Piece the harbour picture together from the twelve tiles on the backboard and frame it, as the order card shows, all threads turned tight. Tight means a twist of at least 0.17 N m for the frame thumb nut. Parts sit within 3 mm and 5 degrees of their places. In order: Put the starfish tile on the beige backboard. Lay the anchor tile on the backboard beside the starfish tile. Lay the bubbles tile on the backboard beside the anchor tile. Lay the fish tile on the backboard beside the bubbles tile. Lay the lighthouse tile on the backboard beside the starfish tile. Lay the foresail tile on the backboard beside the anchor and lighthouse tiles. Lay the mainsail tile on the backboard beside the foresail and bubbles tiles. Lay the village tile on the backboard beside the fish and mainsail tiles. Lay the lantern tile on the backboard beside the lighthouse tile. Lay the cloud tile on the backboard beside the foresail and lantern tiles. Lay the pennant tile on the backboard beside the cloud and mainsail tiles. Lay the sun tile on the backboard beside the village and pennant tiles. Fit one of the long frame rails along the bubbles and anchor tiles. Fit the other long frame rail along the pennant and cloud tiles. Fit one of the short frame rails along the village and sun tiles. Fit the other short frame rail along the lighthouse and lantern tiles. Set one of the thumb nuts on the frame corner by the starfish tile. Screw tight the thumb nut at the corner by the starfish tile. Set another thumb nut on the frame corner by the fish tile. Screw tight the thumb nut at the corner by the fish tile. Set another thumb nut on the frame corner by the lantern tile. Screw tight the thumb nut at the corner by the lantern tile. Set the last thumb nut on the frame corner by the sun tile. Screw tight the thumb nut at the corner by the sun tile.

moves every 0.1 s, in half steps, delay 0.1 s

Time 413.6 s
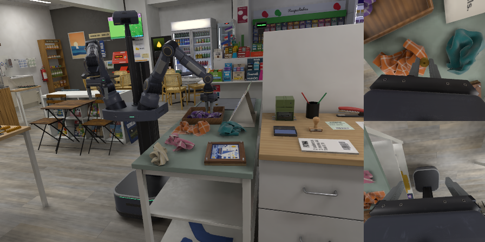C517 R362576631500600500405500531110e342495703 L537619661500600500578500438023e479508669

B571507500
B569507499
B567507499
B563506500
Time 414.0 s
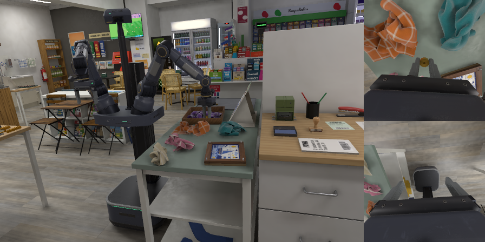C517 R356576602500600500405500531110e335495675 L531619632500600500578500438023e472508640

B560506500
B556505499
B552505499
B546505500
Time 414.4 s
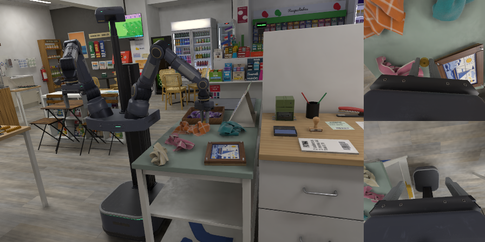C517 R350576578500600500405500531110e330495651 L525619608500600500578500437023e467508616

B541504500
B536503500
B531503500
B525503500
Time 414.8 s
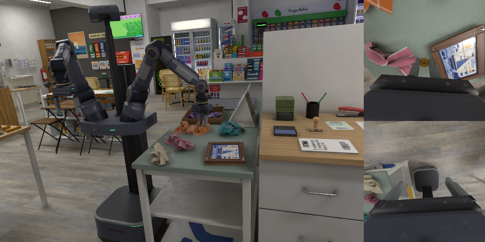C517 R347576564500600500405500531110e327495639 L522619594500600500578500438023e464508604

B520502499
B514501499
B507501500
hold
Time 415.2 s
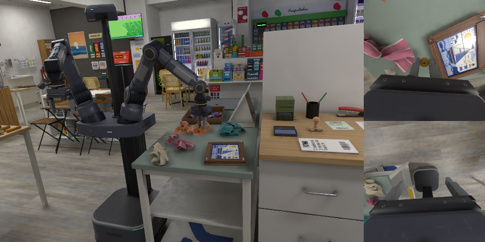C517 R345576556500600500405500531110e325495630 L520619586500600500578500437023e462508595

hold
hold
hold
L498498496500498500500
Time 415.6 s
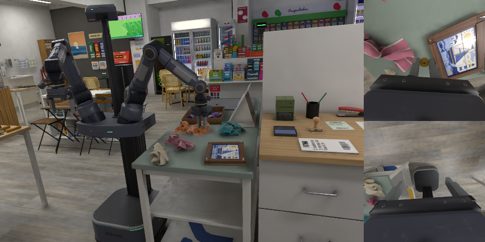C517 R345576557500600500405500531110e325495629 L521619586500600500578500437023e462508595

L500498490500492500500
L499500470500482500500
L500502447500470500500
L499508420500456500500
